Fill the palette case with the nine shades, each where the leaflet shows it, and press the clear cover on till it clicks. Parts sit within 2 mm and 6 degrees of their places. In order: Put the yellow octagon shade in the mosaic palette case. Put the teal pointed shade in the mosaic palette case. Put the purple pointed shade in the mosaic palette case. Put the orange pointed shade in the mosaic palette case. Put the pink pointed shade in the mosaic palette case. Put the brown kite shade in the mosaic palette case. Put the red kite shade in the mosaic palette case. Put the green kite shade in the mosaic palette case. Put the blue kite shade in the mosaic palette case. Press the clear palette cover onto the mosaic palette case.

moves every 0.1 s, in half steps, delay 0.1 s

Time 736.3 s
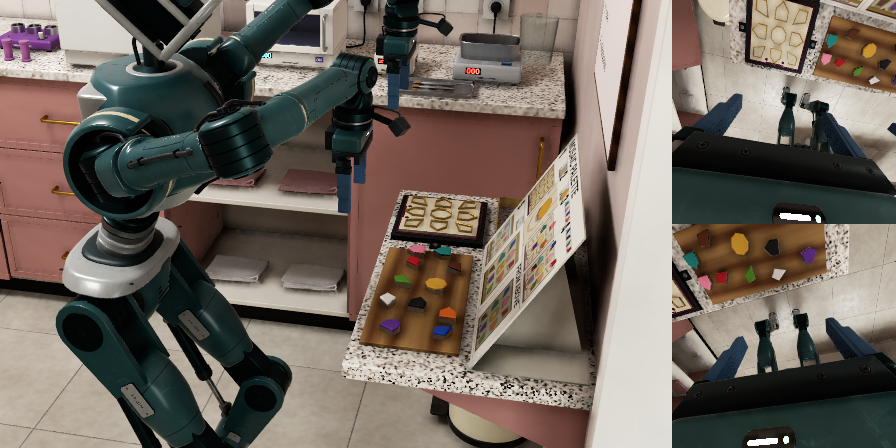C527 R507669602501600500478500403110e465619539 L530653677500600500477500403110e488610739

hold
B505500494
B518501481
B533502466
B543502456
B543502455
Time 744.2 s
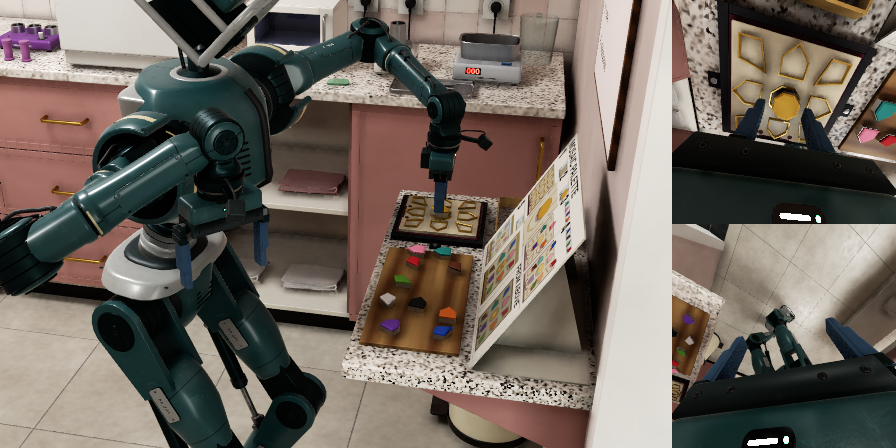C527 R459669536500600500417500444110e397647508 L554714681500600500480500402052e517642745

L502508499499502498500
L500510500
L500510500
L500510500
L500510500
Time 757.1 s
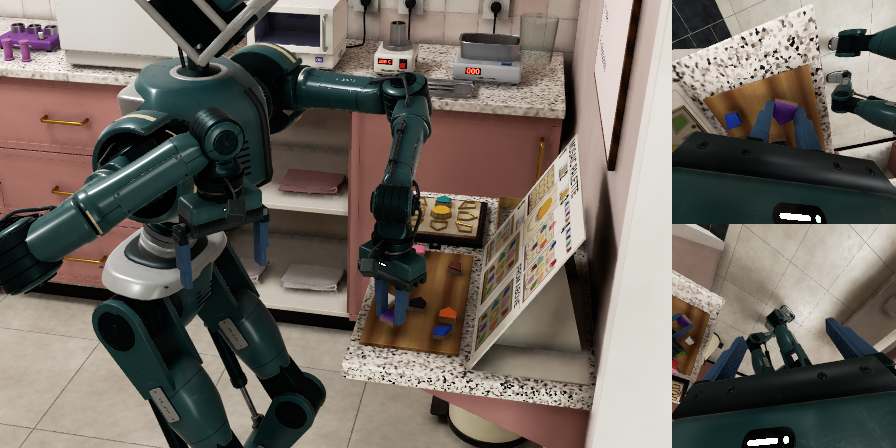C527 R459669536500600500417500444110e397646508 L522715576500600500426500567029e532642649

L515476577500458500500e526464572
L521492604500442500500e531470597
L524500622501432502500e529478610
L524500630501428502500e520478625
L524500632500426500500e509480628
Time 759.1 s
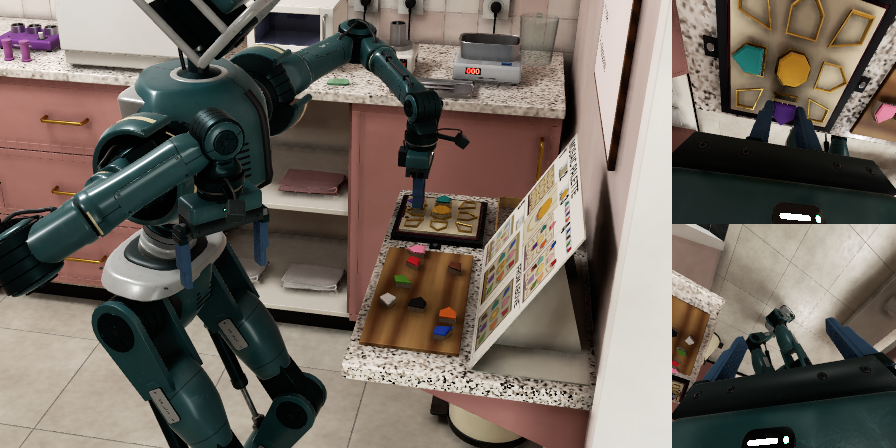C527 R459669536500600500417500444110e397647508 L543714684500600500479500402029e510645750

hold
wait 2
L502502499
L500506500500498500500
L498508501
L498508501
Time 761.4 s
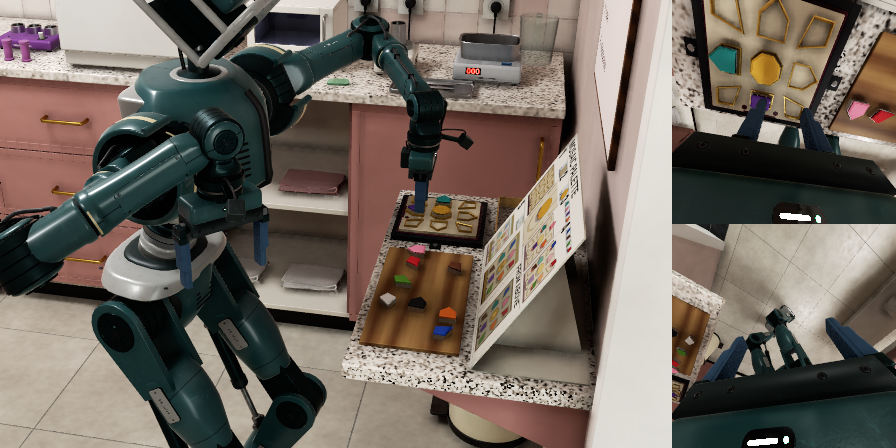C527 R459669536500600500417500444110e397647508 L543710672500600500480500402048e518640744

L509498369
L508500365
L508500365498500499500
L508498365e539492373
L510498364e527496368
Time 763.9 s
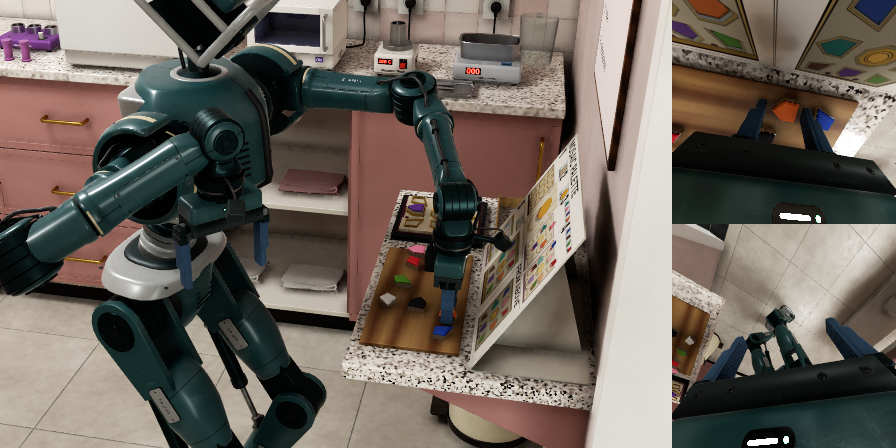C527 R459669536500600500417500444110e397647508 L548720586500600500477500403048e537645658

L500502500
hold
hold
hold
hold
L500500500500500500490
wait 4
L500492500
L500482500
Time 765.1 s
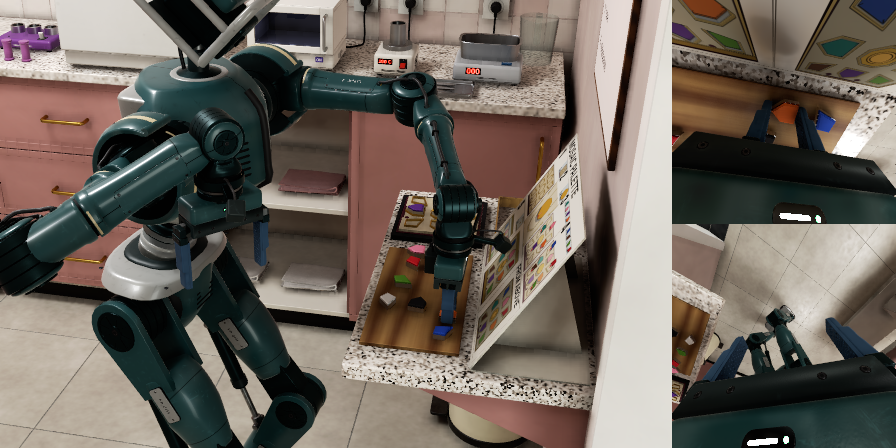C527 R459669536500600500417500444110e397647508 L548721586500600500476500403034e537646658

L500468500
L499458502500504500500
L500458515500516500500e503470520
L503464532500534500500e510474535
L503478555501560502500e516484558
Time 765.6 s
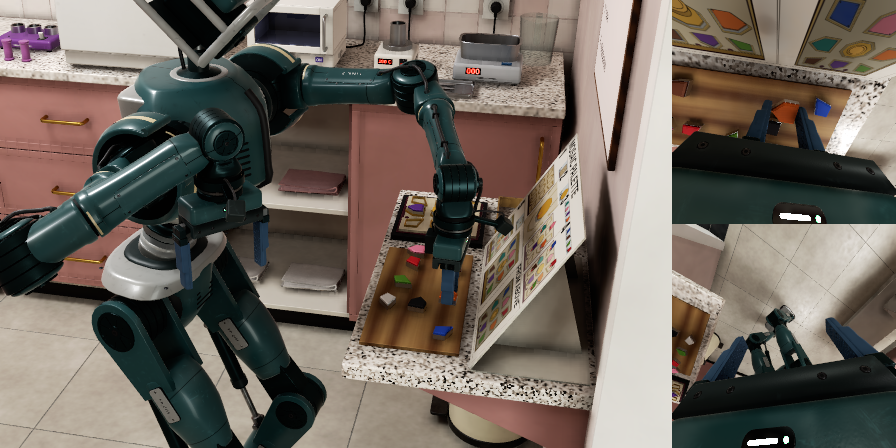C527 R459669536500600500417500444110e397647508 L548711589501600500467500405034e537640661

L503490576502582501500e519490574
L504498588502594501500e516494587
L505500592502602499500e512498594
L504500595502604501500e507504592
L504500595502604501500e501504591
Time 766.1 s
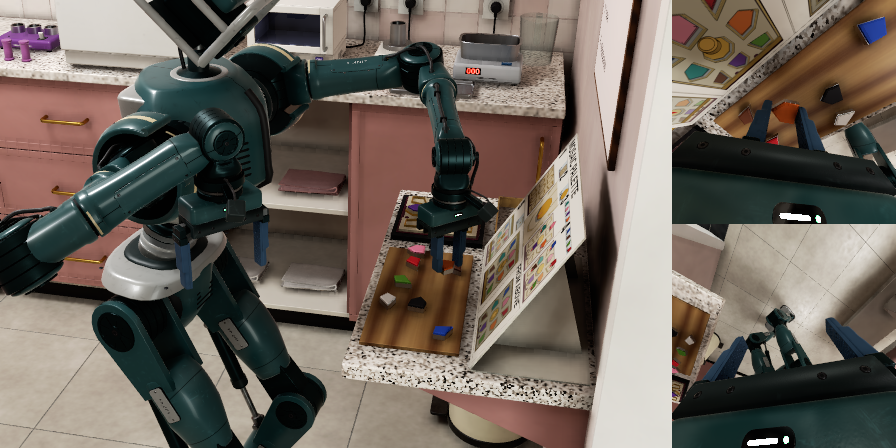C527 R459669536500600500417500444110e397647508 L549709611501600500408501461034e542638682

L504502595502604501500e493502595
L504500595502604501500e488504591
L504500595502604501500e482506590
L504502595502604499500e475508590
L504502595502606501500e469504590
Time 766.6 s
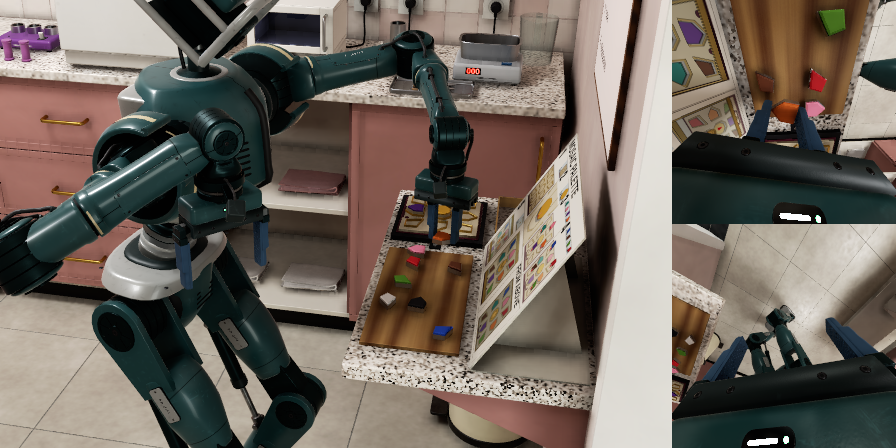C527 R459669536500600500417500444110e397647508 L551709637500600500418500557034e539639708

L505500592502604501500
L505500592501602502500
L503502586501596502500
L501510572502580499500
L502516551502560499500
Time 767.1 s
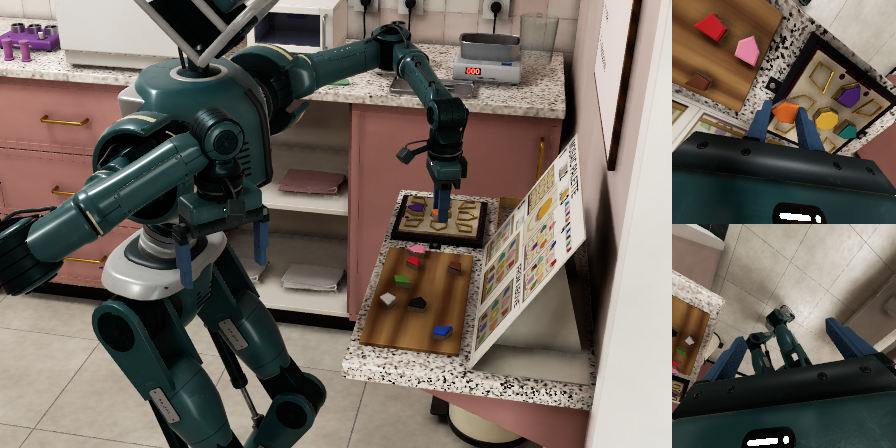C527 R459669536500600500417500444110e397647508 L552709662500600500498500600034e529642731

L502520529500534500500e486502516
L501522512500514500500e495500505
L501516502
L500510500
hold
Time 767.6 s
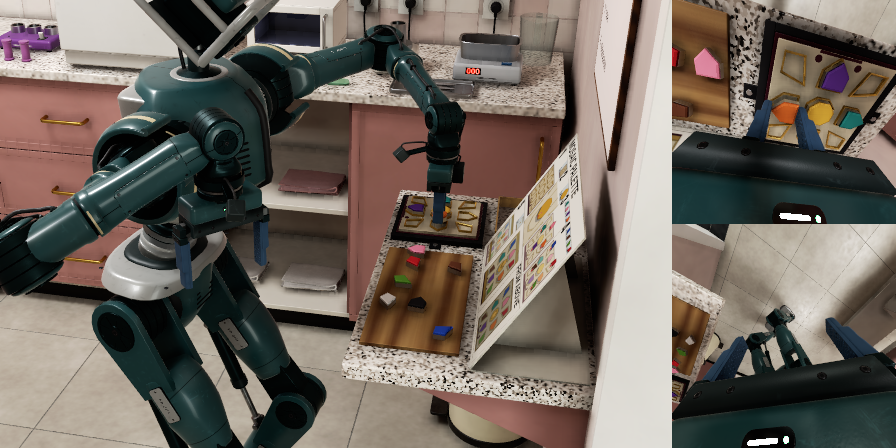C527 R459669536500600500417500444110e397647508 L552714668500600500521500598034e525644737

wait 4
L499502498
L499504498
L499508498
L500510500500502500500
L500510500
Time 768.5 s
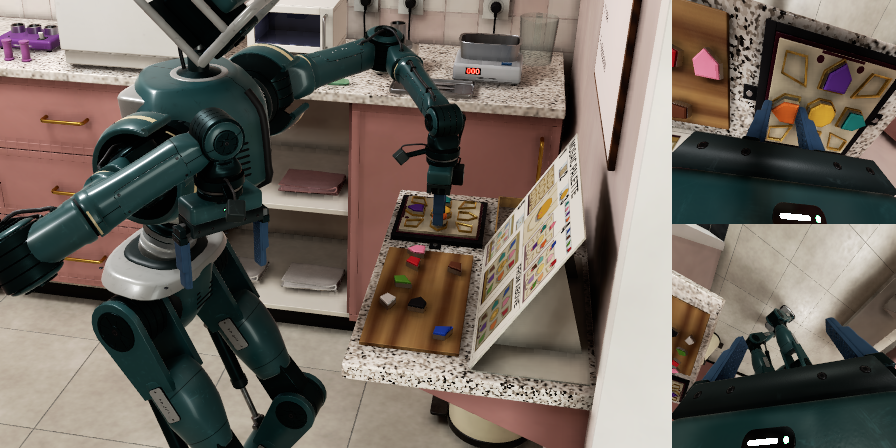C527 R459669536500600500417500444110e397647508 L552716667500600500520500598034e525645736

L500508500
L500506500500500500510
L500504500500500500508
L500502500
hold
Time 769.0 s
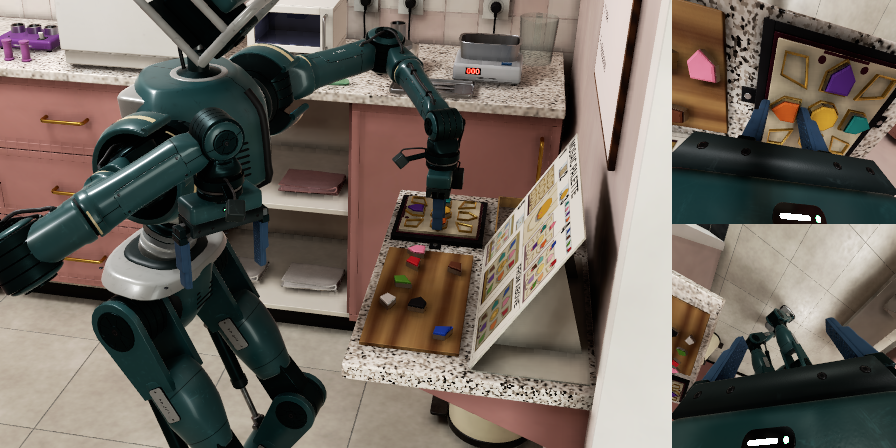C527 R459669536500600500417500444110e397647508 L552718668500600500521500598043e525645736

hold
hold
L500494500
L499488498
L495480491
L490472478500498500495
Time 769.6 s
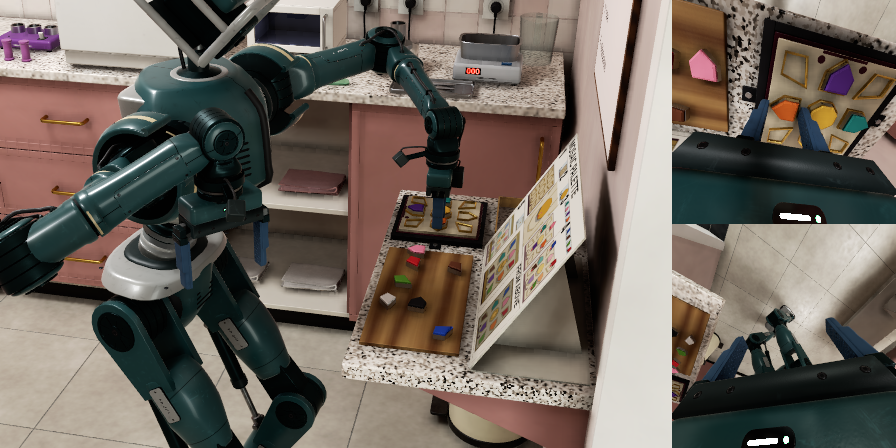C527 R459669536500600500417500444110e397647508 L552716667500600500521500598042e525645736

L478472452
L467480428500498500500
L462490417e540484435
L461500420500498500500e538488429
L471510440e528494442
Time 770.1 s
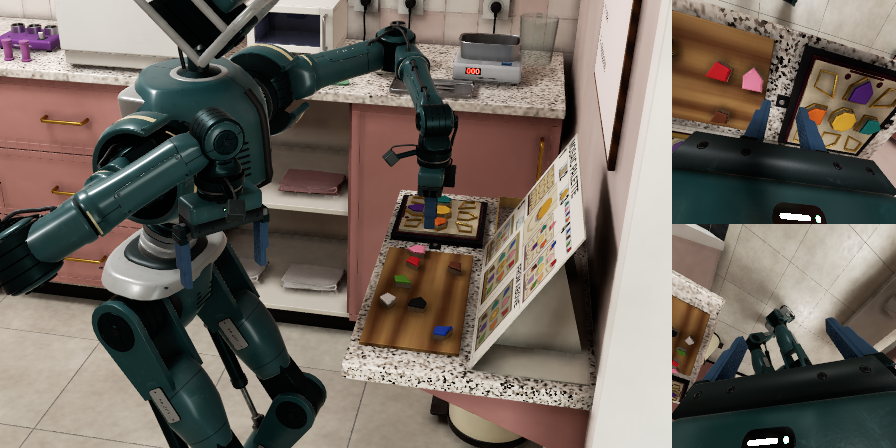C527 R459669536500600500417500444110e397647508 L545710653500600500520500598037e532641726

L480516460e518502460
L491516482
L498516494
L500512500
hold
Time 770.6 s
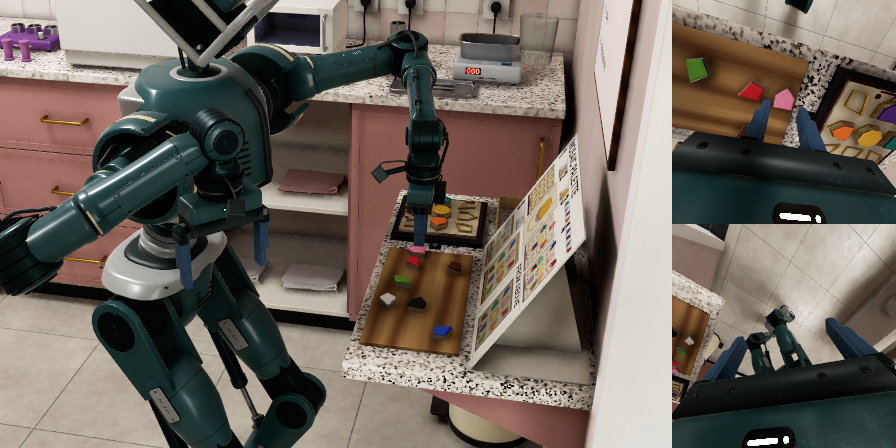C527 R459669536500600500417500444110e397647508 L540714643500600500519500598037e537642716

hold
hold
hold
L500506500
L500512500
L500520500501502502500
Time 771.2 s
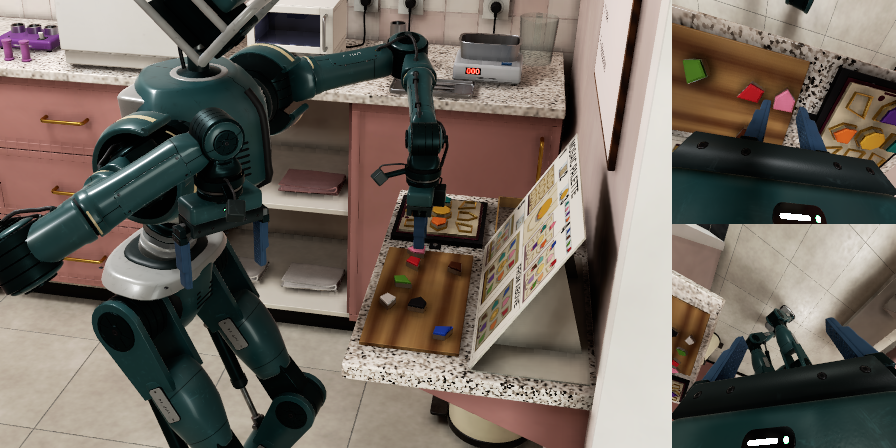C527 R459669536500600500417500444110e397647508 L540716643500600500519500598037e537642717

L498524501500504500500
L500520500
L500514500500500500485
L500508500
hold
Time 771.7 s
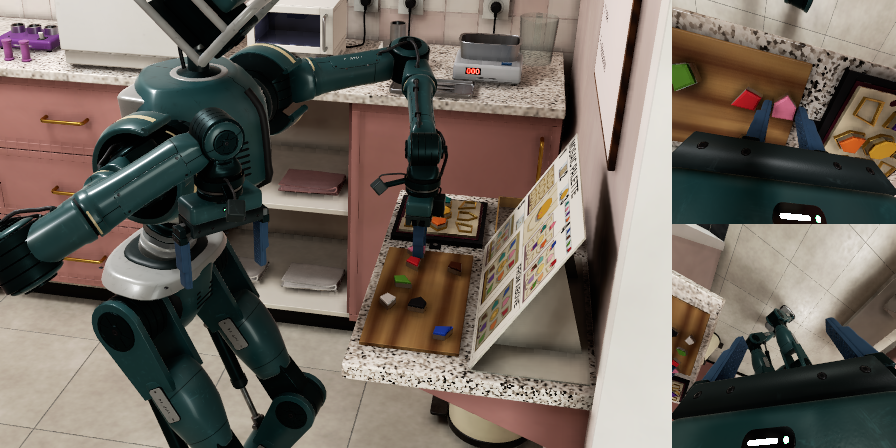C527 R459669536500600500417500444110e397647508 L540720643500600500520500598030e537645716

hold
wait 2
L500494500500500500490
L500484500
L500470500
L500462500500496500500
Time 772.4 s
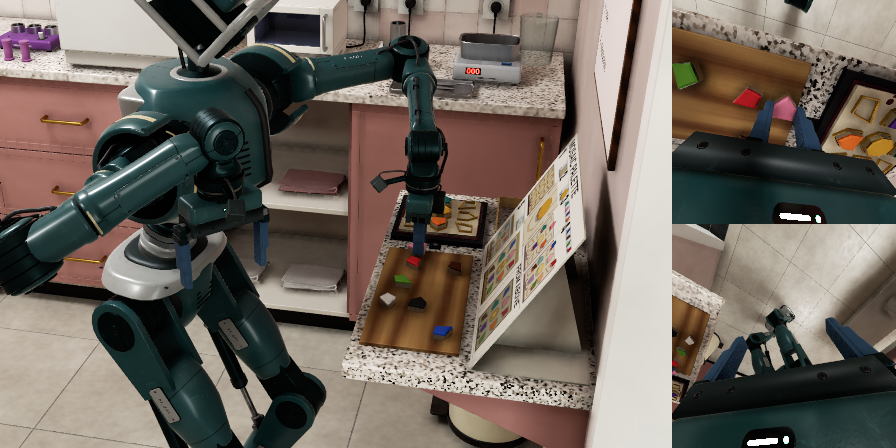C527 R459669536500600500417500444110e397647508 L540718643500600500520500598029e537644716

L504460505500484500500
L510466514500466500500
L519480524500440500500e488486524
L526492532500418500500
L529498538500404500500
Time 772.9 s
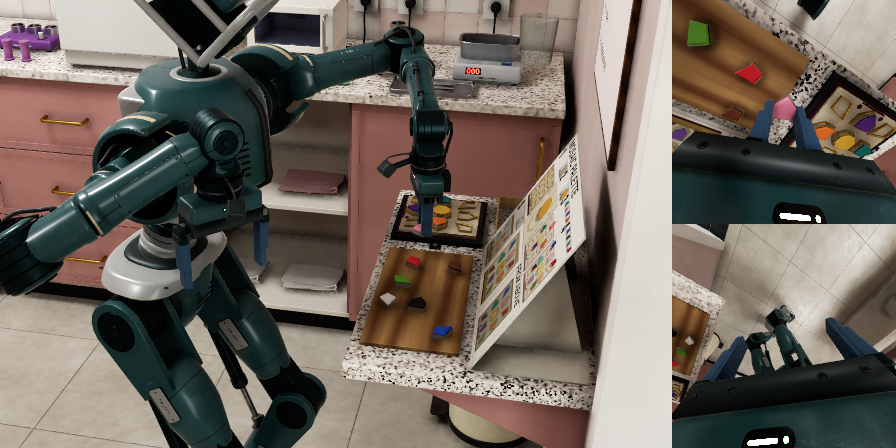C527 R459669536500600500417500444110e397647508 L543710647500600500485500599029e535640720

L530500541500398500500
L530500541500398500500e483500530
L530500541500396500500e484498525
L532500539499398498500e484502525
L532500541499396498500e483504528
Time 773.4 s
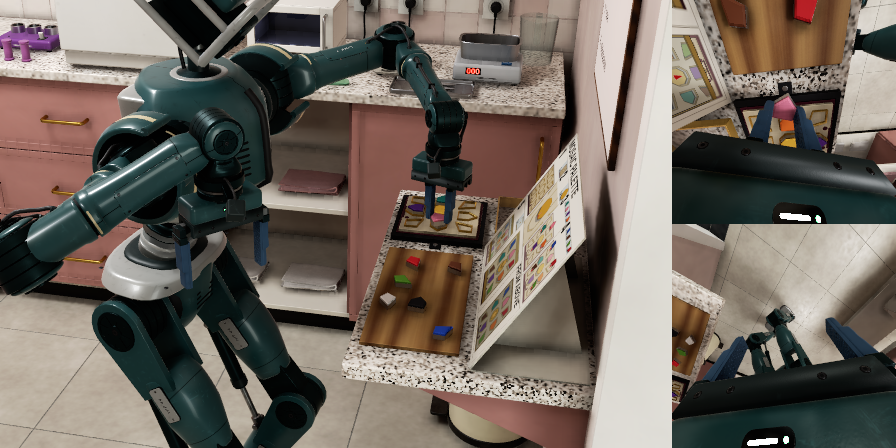C527 R459669536500600500417500444110e397647508 L552710658500600500410500543029e530641728

L530500541500394500500e484500523
L530500541500396500500
L532500541500398500500
L530500541500396500500
L530500539500398500500
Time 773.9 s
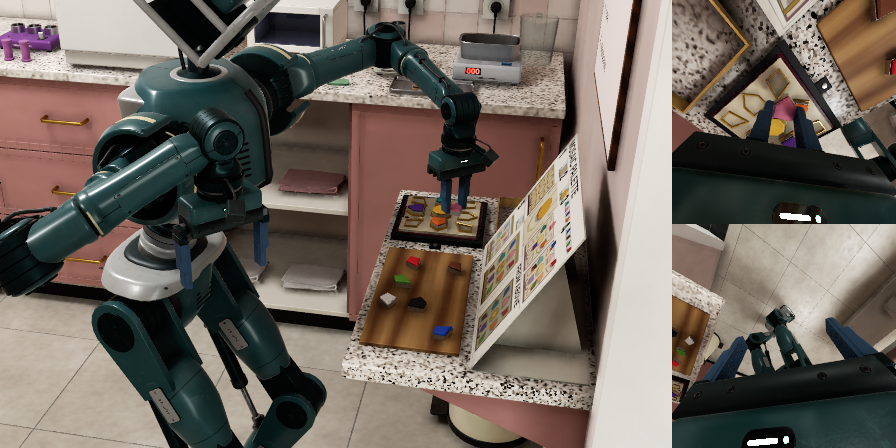C527 R459669536500600500417500444110e397647508 L560710670500600500416500447029e526642735

L529502538499404498500e491498511
L523508531500418500500
L517514524500438500500
L510522514502464499500
L504522505499484498500
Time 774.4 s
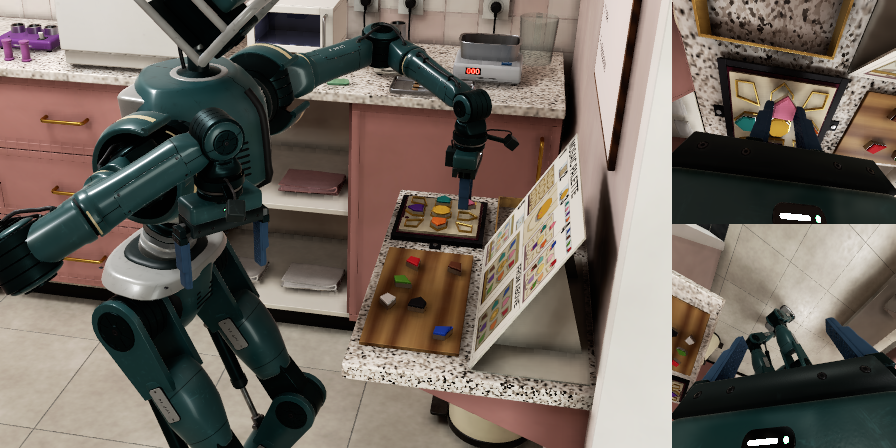C527 R459669536500600500417500444110e397647508 L567712678500600500475500403029e523643738

L501516502
L501510502500500500500
hold
hold
hold
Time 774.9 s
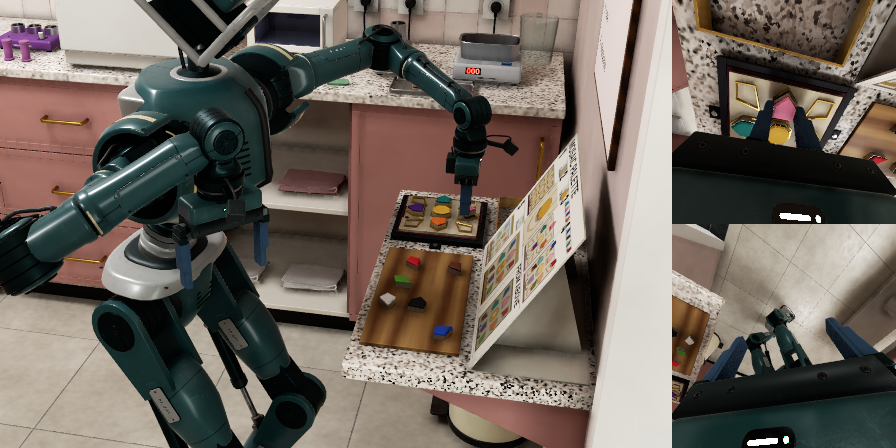C527 R459669536500600500417500444110e397647508 L567715679500600500479500402029e524644738

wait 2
L499500498
L499502498
L500504500
L500508500500498500500
L500510500
L500510500
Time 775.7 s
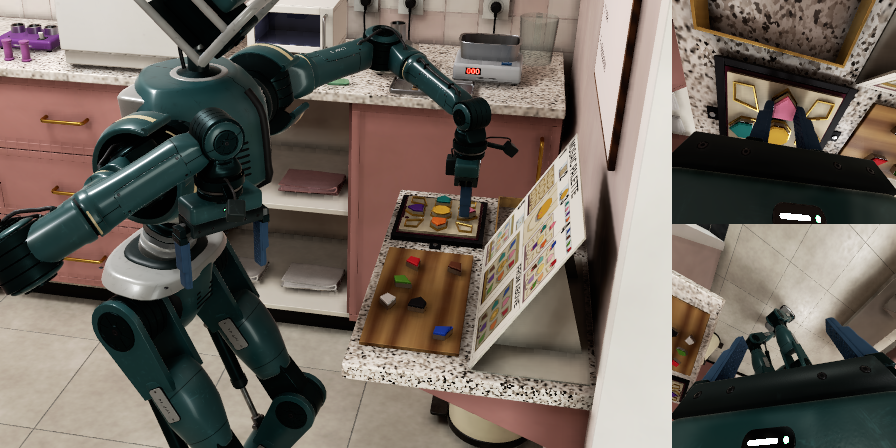C527 R459669536500600500417500444110e397647508 L567717678500600500479500402029e524645738

L500506500500500500510
L500504500500500500508
hold
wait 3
L500494500
L499486498
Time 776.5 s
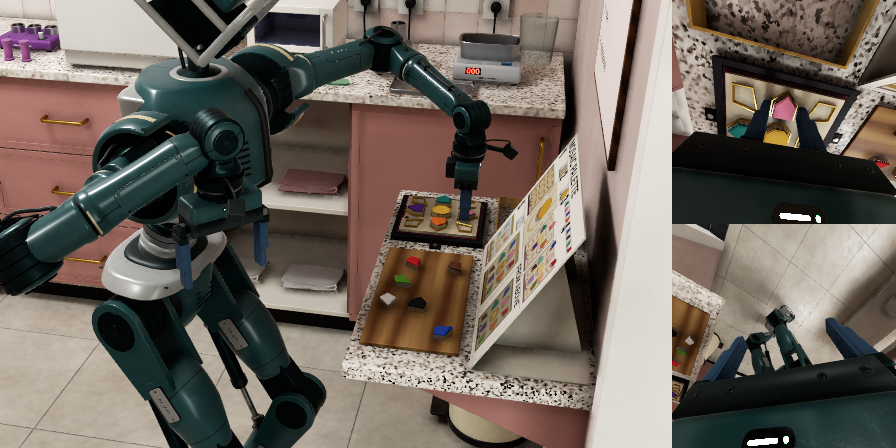C527 R459669536500600500417500444110e397647508 L567718678500600500480500402037e524645738

L497478490500502500500
L496474478500506500503
L488474443500516500500
L482478405500524500500e540480443
L480490383500528500500e550478420
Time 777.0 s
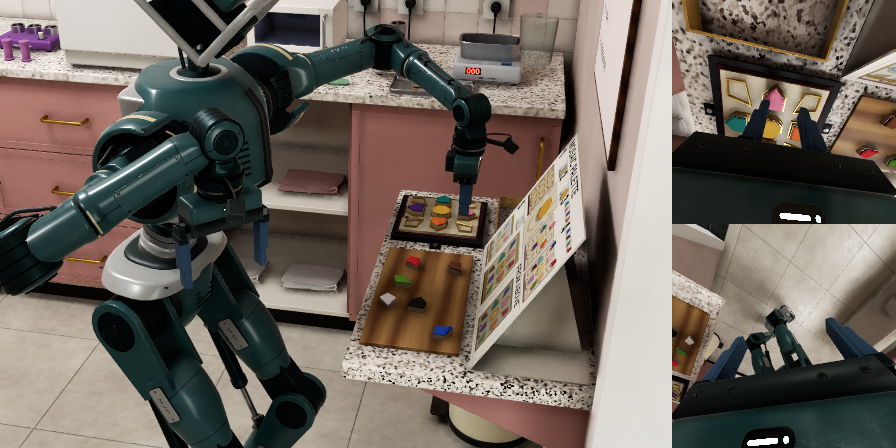C527 R459669536500600500417500444110e397647508 L566712672500600500474500404040e526643735

L479500371500532500500e552486404
L476508370500534500500e548496395
L475512374500532500500e539502394
L479514394498526501500e527504405
L484514421498520501500e516508431
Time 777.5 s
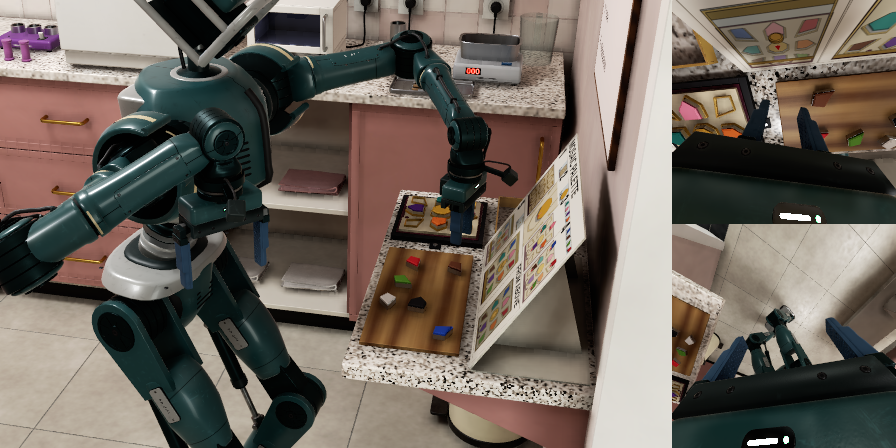C527 R459669536500600500417500444110e397647508 L559712638500600501446501416040e539640708

L493510458500512500500
L498504486
hold
hold
hold
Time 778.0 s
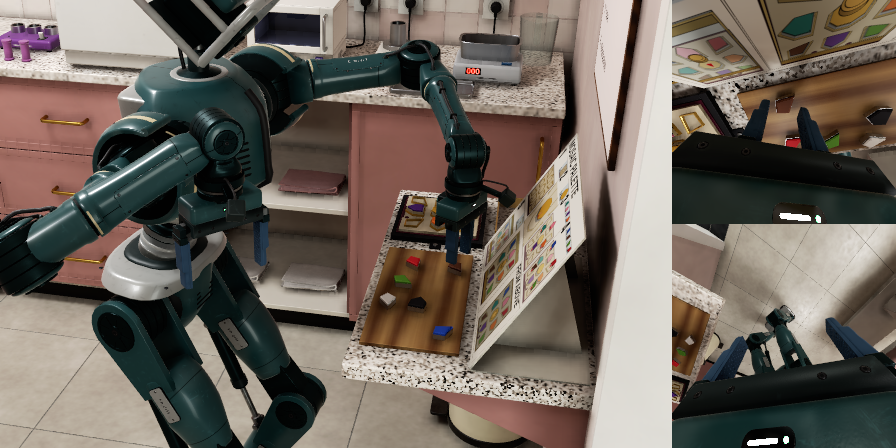C527 R459669536500600500417500444110e397647508 L557714627500600501438500421040e541641698

L502502499498482499500
L504502499498462499500
L506500498500444500500
L508500498500434500500
L506500498500444500500e500494494
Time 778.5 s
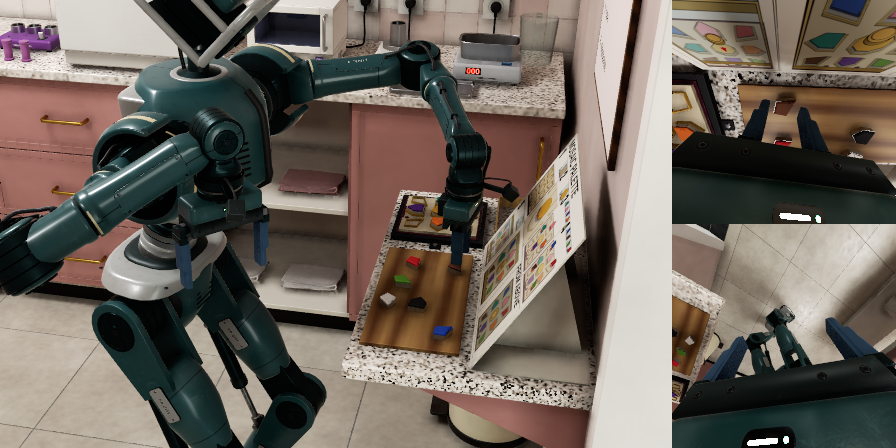C527 R459669536500600500417500444110e397647508 L558714626500600500467500405040e541642698

L504500499500466500500
L502500499498484501500
hold
L500500500500500500500
hold
